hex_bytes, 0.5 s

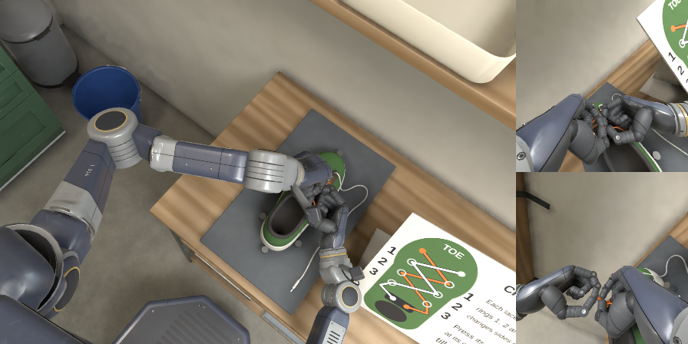R 166 860 299, -72 -21 67, 68 2 73, 0, tips 17 37 106, 19 53 108, 7 45 63, -10 42 56, -22 42 51. L 170 856 294, 8 99 -11, -81 0 -59, 0, tips 17 -39 105, 20 -49 106, 7 -45 63, -10 -43 56, -22 -42 51. Base. Camera 1011, 6 93 37, 100 -6 0

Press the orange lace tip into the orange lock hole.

8058098067E068780AFFF80080080080080080080080080080080080080080080080F7E96CC7F180F81AFF6800800800800800800800800800800800800800800800800800800
